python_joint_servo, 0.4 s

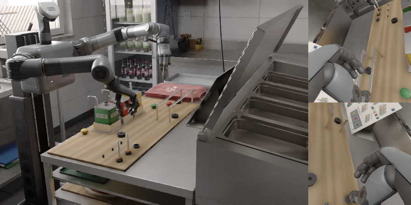R joints 78 69 -68 82 111 -60 -26, 680 -251 162, -1 -1 -100, 63 78 -1, 26, tips 17 25 124, 25 68 125, 6 68 125, -13 40 67. L joints 83 80 -66 92 118 -66 -25, 624 254 241, -1 0 -100, -57 82 0, 36, tips 17 -21 124, 26 -73 124, 6 -73 124, -13 -40 67. Torso joints 633. Base. Camera 1389 -1451 649, -41 86 -31, 90 43 -2
right.servo_j([1.355, 1.207, -1.182, 1.423, 1.935, -1.042, -0.449])
right.gripper.move(0.026)
right.move_thumb(0.017, 0.025, 0.124)
right.move_index(0.025, 0.068, 0.125)
right.move_middle(0.006, 0.068, 0.125)
right.move_ring(-0.013, 0.040, 0.067)
left.servo_j([1.448, 1.397, -1.146, 1.611, 2.061, -1.151, -0.445])
left.gripper.move(0.036)
left.move_thumb(0.017, -0.021, 0.124)
left.move_index(0.026, -0.073, 0.124)
left.move_middle(0.006, -0.073, 0.124)
left.move_ring(-0.013, -0.040, 0.067)
torso.move(0.633)
base.move(0.000, 0.000, 0.000)

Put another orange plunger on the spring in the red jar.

right.servo_j([1.331, 1.057, -1.121, 0.993, 1.962, -1.156, -0.720])
right.move_thumb(0.017, 0.026, 0.124)
right.move_index(0.026, 0.068, 0.125)
left.servo_j([1.447, 1.397, -1.146, 1.610, 2.062, -1.151, -0.446])
left.move_index(0.026, -0.073, 0.125)
left.move_middle(0.006, -0.073, 0.125)
